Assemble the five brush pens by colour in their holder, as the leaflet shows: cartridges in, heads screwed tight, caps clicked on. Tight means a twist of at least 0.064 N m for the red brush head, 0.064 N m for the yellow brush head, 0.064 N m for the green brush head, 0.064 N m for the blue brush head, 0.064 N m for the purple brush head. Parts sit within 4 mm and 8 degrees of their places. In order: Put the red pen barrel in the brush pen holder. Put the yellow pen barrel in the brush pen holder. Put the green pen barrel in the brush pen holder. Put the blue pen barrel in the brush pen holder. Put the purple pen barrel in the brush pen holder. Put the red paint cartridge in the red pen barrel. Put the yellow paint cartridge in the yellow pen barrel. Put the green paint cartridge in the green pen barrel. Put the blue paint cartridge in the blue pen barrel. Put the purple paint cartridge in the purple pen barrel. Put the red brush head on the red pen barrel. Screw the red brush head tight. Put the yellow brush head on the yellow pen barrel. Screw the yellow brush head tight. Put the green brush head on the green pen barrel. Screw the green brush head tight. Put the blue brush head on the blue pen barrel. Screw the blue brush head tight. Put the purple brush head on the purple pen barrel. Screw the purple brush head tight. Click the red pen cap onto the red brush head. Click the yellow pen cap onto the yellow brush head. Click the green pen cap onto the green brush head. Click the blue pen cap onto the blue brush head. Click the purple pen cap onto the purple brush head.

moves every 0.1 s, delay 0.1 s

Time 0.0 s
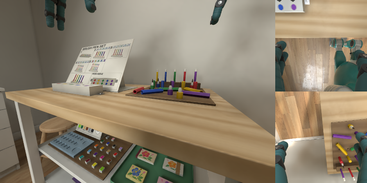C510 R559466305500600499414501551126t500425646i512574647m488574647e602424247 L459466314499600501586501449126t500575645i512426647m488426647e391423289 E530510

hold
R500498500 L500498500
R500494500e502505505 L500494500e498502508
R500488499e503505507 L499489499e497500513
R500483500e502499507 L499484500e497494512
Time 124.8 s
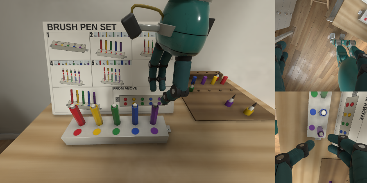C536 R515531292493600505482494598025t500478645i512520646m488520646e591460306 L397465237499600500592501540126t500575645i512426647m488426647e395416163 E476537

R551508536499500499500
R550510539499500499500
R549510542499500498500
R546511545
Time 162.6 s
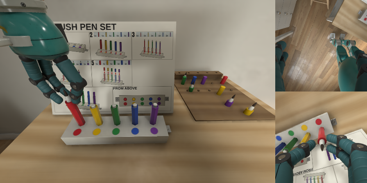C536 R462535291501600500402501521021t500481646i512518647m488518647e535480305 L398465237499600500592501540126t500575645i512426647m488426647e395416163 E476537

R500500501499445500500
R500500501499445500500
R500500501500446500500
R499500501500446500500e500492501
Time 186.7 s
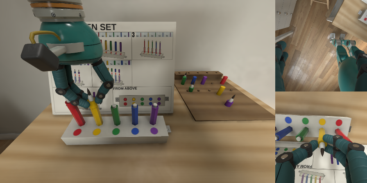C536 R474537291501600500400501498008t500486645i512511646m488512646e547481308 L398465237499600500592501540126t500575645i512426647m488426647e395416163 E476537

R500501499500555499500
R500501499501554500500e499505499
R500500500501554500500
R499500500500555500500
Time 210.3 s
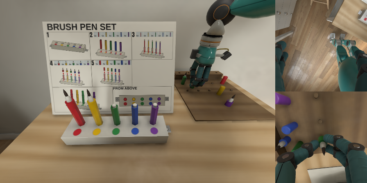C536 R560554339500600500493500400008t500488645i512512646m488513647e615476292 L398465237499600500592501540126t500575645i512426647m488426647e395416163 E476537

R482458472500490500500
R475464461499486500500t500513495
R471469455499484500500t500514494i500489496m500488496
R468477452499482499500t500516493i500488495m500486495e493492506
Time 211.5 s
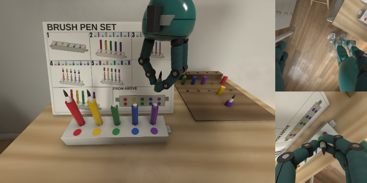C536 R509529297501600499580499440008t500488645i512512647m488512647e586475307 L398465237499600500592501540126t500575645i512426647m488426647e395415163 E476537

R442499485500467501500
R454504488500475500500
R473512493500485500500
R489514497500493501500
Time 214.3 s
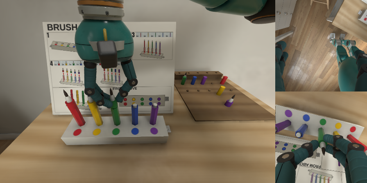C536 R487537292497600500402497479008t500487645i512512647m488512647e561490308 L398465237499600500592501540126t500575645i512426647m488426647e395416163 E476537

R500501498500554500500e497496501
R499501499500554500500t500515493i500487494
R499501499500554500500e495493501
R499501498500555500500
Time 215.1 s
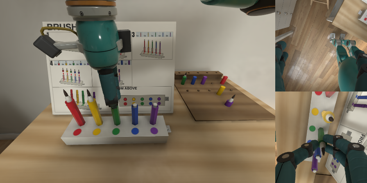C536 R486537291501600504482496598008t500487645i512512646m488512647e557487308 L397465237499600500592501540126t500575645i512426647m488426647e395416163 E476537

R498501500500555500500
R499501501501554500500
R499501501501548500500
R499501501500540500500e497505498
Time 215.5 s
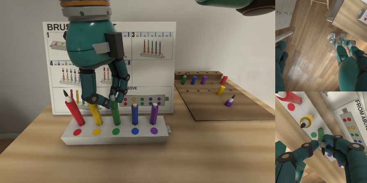C536 R486537291504600503558495581008t500487645i512512646m488512647e555487308 L398465237499600500592501540126t500575645i512426647m488426647e395416163 E476537

R500501501500525500500
R500501500500509500500
hold
hold
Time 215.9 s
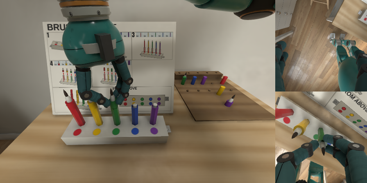C536 R485537291505600502580495560008t500487645i512512646m488512647e555488308 L398465237499600500592501540126t500575645i512426647m488426647e395416163 E476537

Rt500512495i500491496m500489495
R500500500t500504499i500497499m500496499
R500499500t500499500i500501500m500501500
R500499500500497500500t500498500i500502500m500502500
R501497500498483502500t500497500i500503500m500503500
R502494500497467503500t500496500i500504500m500504500
R502494501498455503500t500496500i500504500m500505500
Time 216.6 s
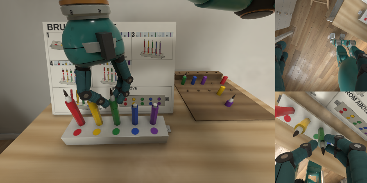C536 R486536291504600501573496568014t500484646i512515647m488515647e555488308 L397465237499600500592501540126t500575645i512426647m488426647e395416163 E476537

R501496500499448501500m500503500
R501498500499446500500m500501499
R500499500499446500500
R501500500500446500500
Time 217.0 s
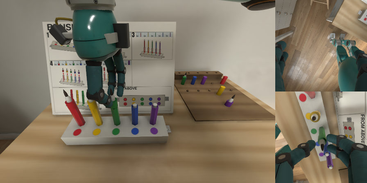C536 R486534291501600500509500600021t500481646i512518647m488519647e557484309 L397465237499600500592501540126t500575645i512426647m488426647e395416163 E476537

R501500500500445500500
R501500501499446500500e501490502
R501500501499446500500
R500500501500446500500
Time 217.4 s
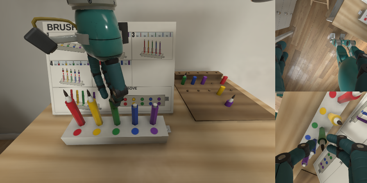C536 R487534291501600500435501576021t500480646i512518647m488519646e558481310 L398465237499600500592501540126t500575645i512426647m488426647e395416163 E476537

R500500501500445500500
R500500501499446500500
R500500501499446500500
R500500501500446500500
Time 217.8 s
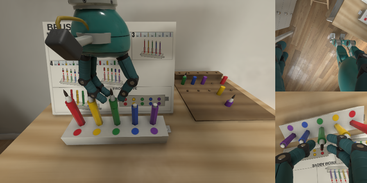C536 R487534291501600500400501505021t500480646i512518647m488519646e558478310 L398465237499600500592501540126t500575645i512426647m488426647e395416163 E476537

R500500501500446500500
R500500501500445500500
R499500501499445500500
R499500501499446500500e498492501
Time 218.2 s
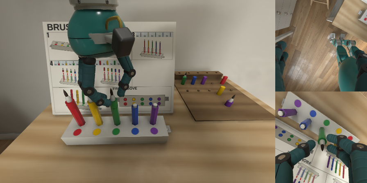C536 R487534292501600500427501432021t500480646i512518647m488519646e558476311 L398465237499600500592501540126t500575645i512426647m488426647e395416163 E476537

R499500500500446500500
R499500500500445500500
R499500500500446500500
R499500500500446500500
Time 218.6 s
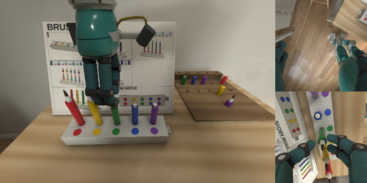C536 R486534292501600500489500401021t500480646i512518647m488519646e558473311 L398465237499600500592501540126t500575645i512426647m488426647e395416163 E476537

R499500499499445500500
R499502499499445500500
R499504499500447500500
R499506499500452500500
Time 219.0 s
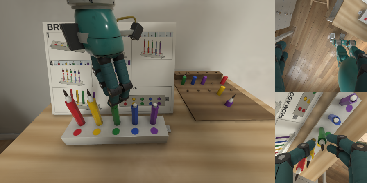C536 R486534292501600500572499430021t500480646i512518647m488519646e557472311 L398465237499600500592501540126t500575645i512426647m488426647e395416163 E476537

R499506499500459500500
R500504500500475500500
hold
hold
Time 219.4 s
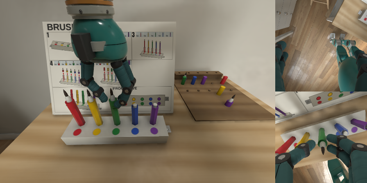C536 R486537291502600500598499479021t500480646i512518647m488519646e557472311 L398465237499600500592501540126t500575645i512426647m488426647e395416163 E476537

hold
Rt500506500i500495500m500496500
hold
Rt500506500i500495500m500496500
Rt500506500i500495500m500496500
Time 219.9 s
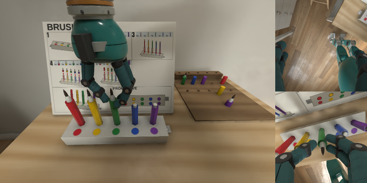C536 R486537291501600500598499481014t500484646i512515647m488516646e557473311 L398465237499600500592501540126t500575645i512426647m488426647e395416163 E476537

Rt500501500i500499500m500495500
Rt500506497i500495498m500496498
Rt500512494i500491496m500492497
Rt500518491i500487494m500489495
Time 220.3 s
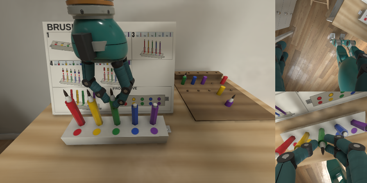C536 R486537291502600500598499481011t500486646i512513647m488514647e557472311 L398465237499600500592501540126t500575645i512426647m488426647e395416163 E476537

R500501500500509500500t500516492i500488495
R500501500500525500500i500488495m500488495e500499500
R500501501500539500500t500515493
R500501501500548500500
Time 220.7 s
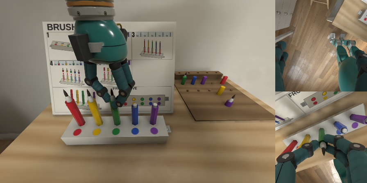C536 R486537291502600500591498458008t500488645i512513646m488514646e557473311 L398465237499600500592501540126t500575645i512426647m488426647e395416163 E476537

R501501501501552500500
R501501501501554500500
R501501500500555500500
R501501500500555500500
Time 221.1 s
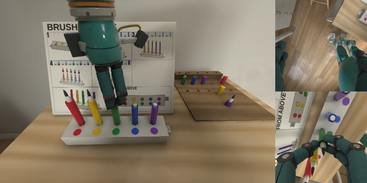C536 R486537292501600500536499407008t500488645i512513646m488513646e557474311 L398465237499600500592501540126t500575645i512426647m488426647e395416163 E476537

R501501500501555500500
R501501500501554500500
R501501499501554500500e501503499
R501501499500554500500
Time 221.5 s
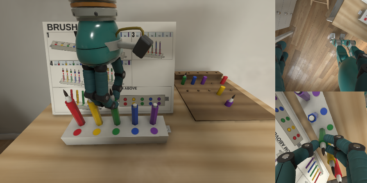C536 R486537292501600500466500406008t500488645i512513646m488513646e558477310 L398465237499600500592501540126t500575645i512426647m488426647e395416163 E476537

R501501499500555500500
R501501499500554500500
R500501499501554500500
R500501499501554500500
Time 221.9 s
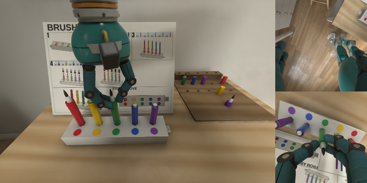C536 R487537291501600499409501460008t500488645i512513646m488513646e559480310 L398465237499600500592501540126t500575645i512426647m488426647e395415163 E476537

R500501499500555500500
R500501499500555500500
R499501499500554499500
R499501500501554499500e498505499
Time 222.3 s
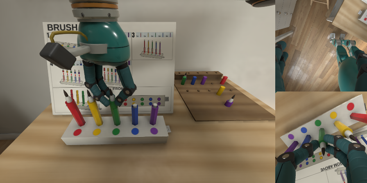C536 R487537291501600500412501547008t500488645i512513646m488513646e559483309 L398465237499600500592501540126t500575645i512426647m488426647e395416163 E476537

R499501500501554500500
R499501500501555500500
R499501500500555500500
R499501500500554500500
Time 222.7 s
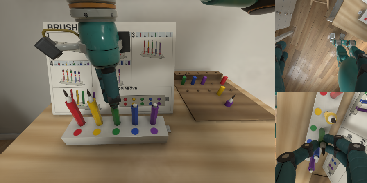C536 R486537291501600500473500596008t500488645i512513646m488513646e558486308 L398465237499600500592501540126t500575645i512426647m488426647e395416163 E476537

R499501500501554500500e499499501
R499501500501554500500e499494502
R500501501500552500500
R500501501500546500500
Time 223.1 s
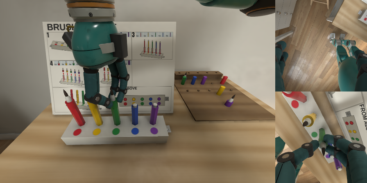C536 R486537291501600500551499586008t500488645i512513646m488513646e557487308 L397465237499600500592501540126t500575645i512426647m488426647e395416163 E476537

R500501501500533500500
R500501500500516500500
hold
hold
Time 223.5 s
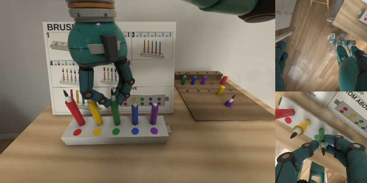C536 R486537291501600500580499560008t500488645i512513646m488513646e557489308 L398465237499600500592501540126t500575645i512426647m488426647e395416163 E476537

R500500500t500511496i500491497m500491497
Rt500504499i500497499m500497499
R500499500t500499500i500501500m500501500
R500498500500497500500t500498500i500502500m500502500
R500496500500483500500t500497500i500503500m500503500
R500494500500467500500i500503500m500503500
R501495499500455500500
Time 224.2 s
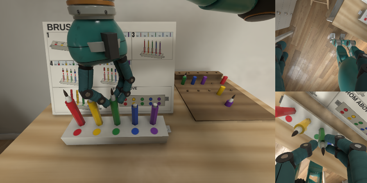C536 R486536291501600500573499568014t500485646i512515646m488516646e557489308 L398465237499600500592501540126t500575645i512426647m488426647e395416163 E476537

R501496499499449500500t500497500i500502500m500501500e501487504
R501497500499446500500e501487503
R501499500500445500500
R501500500500446500500t500499500i500501500m500501500
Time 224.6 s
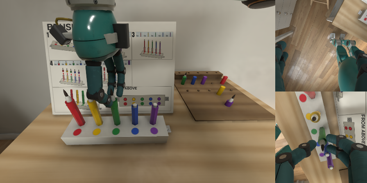C536 R486534291501600500520500598018t500482646i512517646m488518646e557483309 L398465237499600500592501540126t500575645i512426647m488426647e395416163 E476537

R501501500499446500500
R501500501499445500500
R501500501500446500500
R500500501500445500500
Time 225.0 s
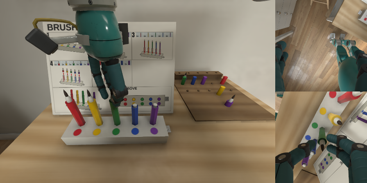C536 R486535291501600500443501582021t500481646i512518646m488518646e558481310 L398465237499600500592501540126t500575645i512426647m488426647e395416163 E476537

R500500501499445500500
R500500502499446500500
R500500502500446500500
R500500501500446500500e500491502
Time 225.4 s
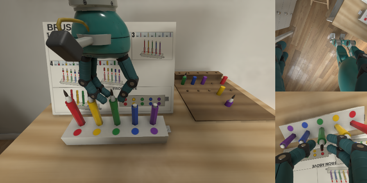C536 R487535291501600500400501505021t500481646i512518646m488519646e558478310 L398465237499600500592501540126t500575645i512426647m488426647e395416163 E476537

R500500500500445500500
R500500501499445500500
R499500501499446500500
R499500501500446500500
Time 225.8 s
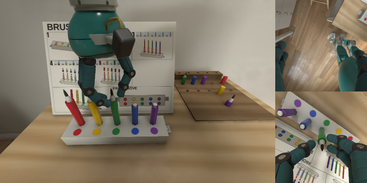C536 R487534292501600500427501432021t500481646i512518646m488519646e558475311 L398465237499600500592501540126t500575645i512426647m488426647e395416163 E476537

R499500500500445500500
R499500500500445500500
R498500500500445500500
R499500500500446500500
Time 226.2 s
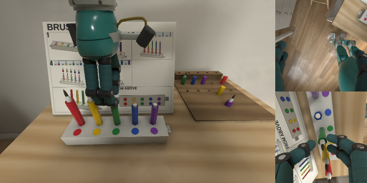C536 R486534292501600500489500401021t500481646i512518646m488519646e558474311 L398465237499600500592501540126t500575645i512426647m488426647e395416163 E476537

R499500499499445500500
R499502499499446500500e498494500
R499504499500447500500
R499505499500451500500
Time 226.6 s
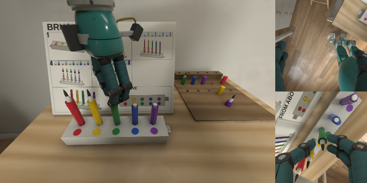C536 R486534292501600500564499423021t500481646i512518646m488519646e557472311 L398465237499600500592501540126t500575645i512426647m488426647e395416163 E476537

R500506499500459500500
R500504500500476500500
R500502500500491500500
hold
